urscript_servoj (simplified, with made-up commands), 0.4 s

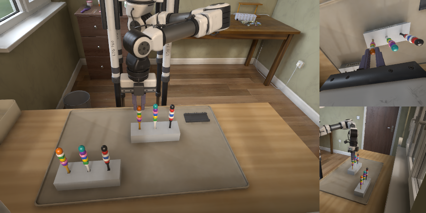R joints -57 105 88 119 -104 -85 -62, 661 -27 940, 0 0 -100, 0 100 0, 15. Torso joints 614. Base. Camera 1180 -34 1366, -76 12 -63, 11 99 5
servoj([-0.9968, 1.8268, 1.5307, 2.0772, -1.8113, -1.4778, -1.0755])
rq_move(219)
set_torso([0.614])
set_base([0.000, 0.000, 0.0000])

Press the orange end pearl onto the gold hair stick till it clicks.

servoj([-1.0010, 1.8375, 1.5013, 2.0691, -1.8378, -1.4977, -1.0682])
rq_move(184)
set_base([0.000, 0.000, -0.0002])
